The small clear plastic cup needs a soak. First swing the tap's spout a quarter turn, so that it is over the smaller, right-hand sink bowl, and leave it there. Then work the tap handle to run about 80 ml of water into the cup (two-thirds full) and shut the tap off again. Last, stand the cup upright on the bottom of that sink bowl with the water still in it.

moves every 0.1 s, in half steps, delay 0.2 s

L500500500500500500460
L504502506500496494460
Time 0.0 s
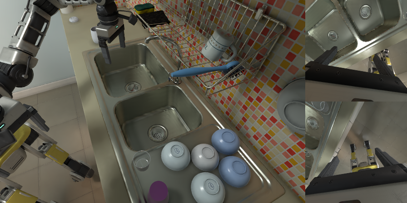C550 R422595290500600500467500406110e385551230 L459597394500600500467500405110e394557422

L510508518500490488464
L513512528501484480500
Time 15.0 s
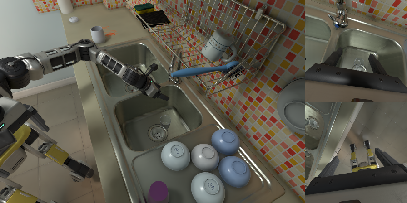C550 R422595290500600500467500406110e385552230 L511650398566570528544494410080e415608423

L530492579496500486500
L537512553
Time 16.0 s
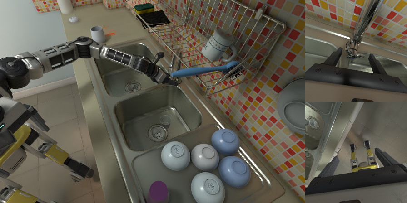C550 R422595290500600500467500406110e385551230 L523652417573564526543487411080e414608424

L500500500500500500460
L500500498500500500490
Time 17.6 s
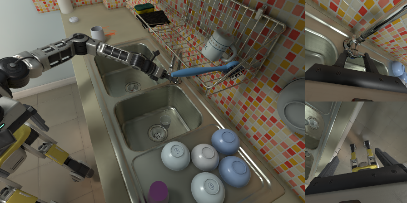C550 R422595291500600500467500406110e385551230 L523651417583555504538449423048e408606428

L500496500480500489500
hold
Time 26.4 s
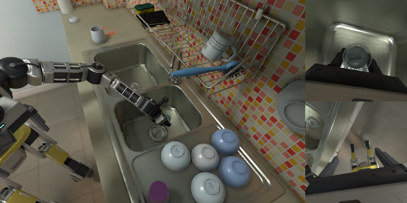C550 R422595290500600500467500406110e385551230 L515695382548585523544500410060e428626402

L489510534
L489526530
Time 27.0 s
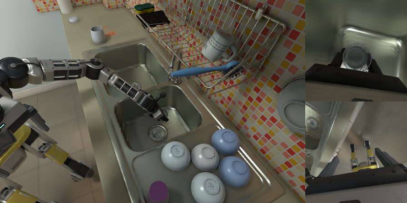C550 R422595291500600500467500406110e385551230 L513700390548585523544500410060e426626405

L500516500
hold
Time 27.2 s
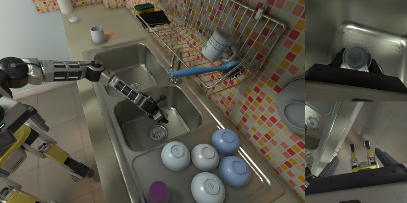C550 R422595291500600500467500406110e385551230 L513703390547585523544500410060e426628404

hold
hold
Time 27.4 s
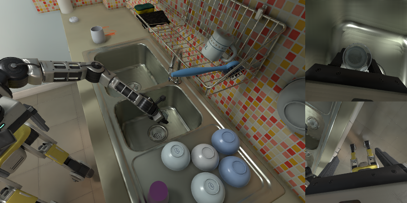C550 R422595290500600500467500406110e385551230 L513704390548585523544500410061e426628403

L500500500500500500521
hold
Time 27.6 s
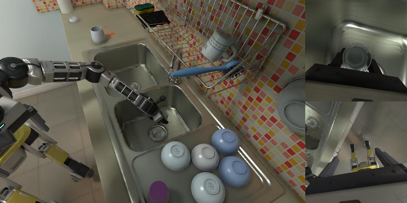C550 R422595291500600500467500406110e385551230 L513704390548585523544500410061e426628403

hold
hold
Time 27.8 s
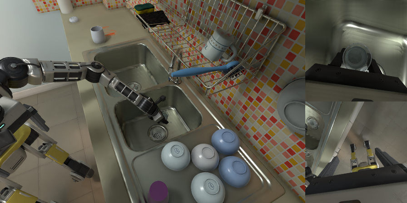C550 R422595290500600500467500406110e385551230 L513704390548585523544500410082e426628403

L498496500
L490478496
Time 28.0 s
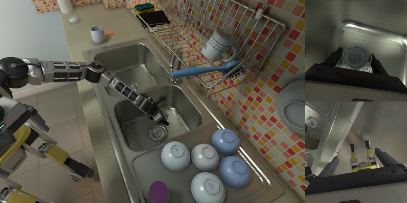C550 R422595290500600500467500406110e385551230 L513704390548585523544500410082e426628403

L480454491500500500528
L472430483
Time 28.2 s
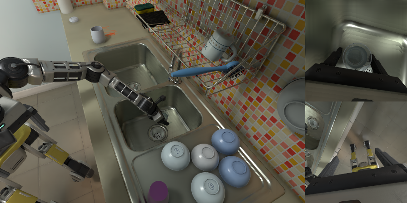C550 R422595290500600500467500406110e385551230 L512702389548585523544500410082e425627405

L469414477
L469408469
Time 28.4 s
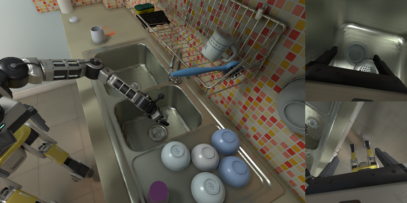C550 R422595290500600500467500406110e385551230 L509695388548585523544500410110e424624409

L473408463
L477410459
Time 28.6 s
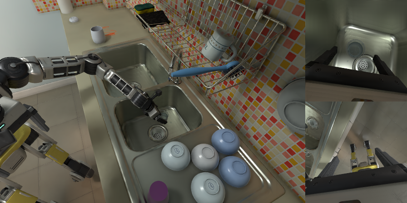C550 R422595290500600500467500406110e385551230 L506685385548585523544500410110e422620413

L479408457e508470504
L477410455e510470500
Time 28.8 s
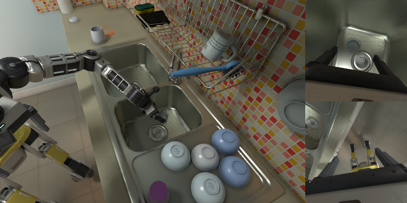C550 R422595291500600500467500406110e385551230 L503675380548585523543500410110e422618414

L477410455
L479410455
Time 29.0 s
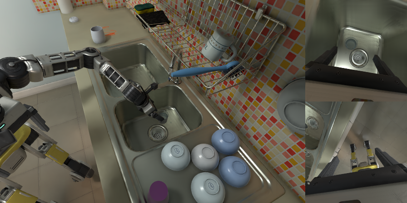C550 R422595291500600500467500406110e385551230 L501666376548585523544500410110e423614414

L481414457
L483428466
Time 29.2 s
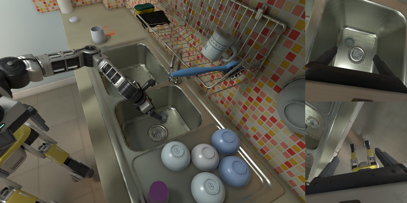C550 R422595291500600500467500406110e385551230 L498656371548585523544500410110e425612413

L487448476
L494474486
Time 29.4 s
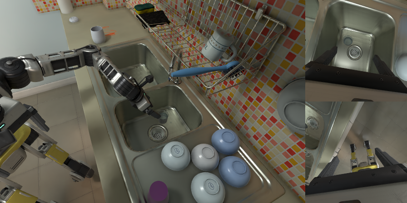C550 R422595290500600500467500406110e385551230 L496648367548585523544500410110e427611411

L500492496
hold
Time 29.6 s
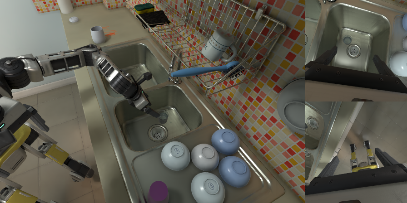C550 R422595290500600500467500406110e385551230 L496645365548585523544500410110e428610410

hold
L500500500
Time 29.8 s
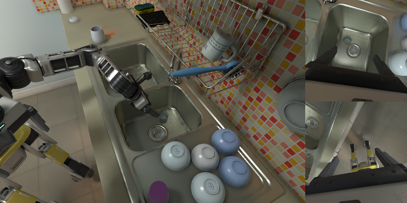C550 R422595291500600500467500406110e385551230 L496644365547585523544500410110e428610410

hold
hold
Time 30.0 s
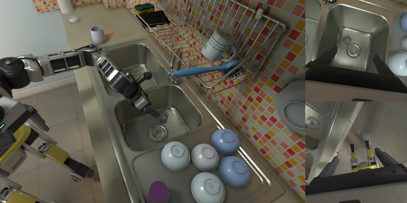C550 R422595290500600500467500406110e385551230 L496644365547585523544500410110e428610410

hold
hold
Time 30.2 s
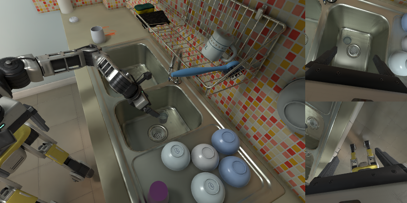C550 R422595290500600500467500406110e385551230 L496644365547585523544500410110e428610410

hold
hold
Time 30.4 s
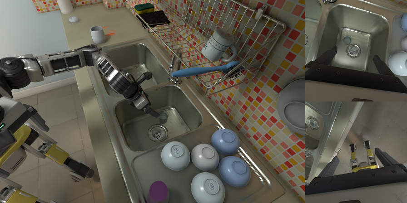C550 R422595290500600500467500406110e385551230 L496644365548585523544500410110e428610410

hold
hold
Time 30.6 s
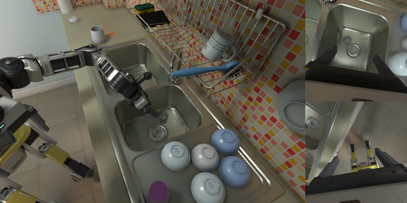C550 R422595290500600500467500406110e385551230 L496644365548585523544500410110e428610410

hold
hold
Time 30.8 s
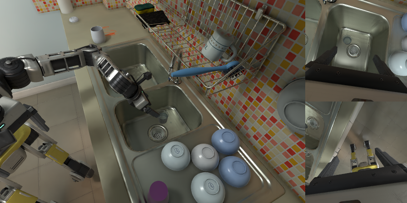C550 R422595290500600500467500406110e385551230 L496644365548585523544500410110e428610410

hold
hold
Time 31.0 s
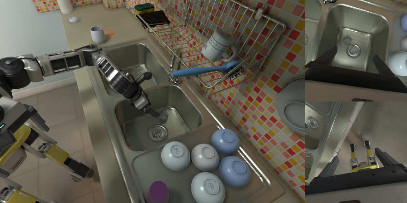C550 R422595290500600500467500406110e385551230 L496644365547585523544500410110e428610410

done
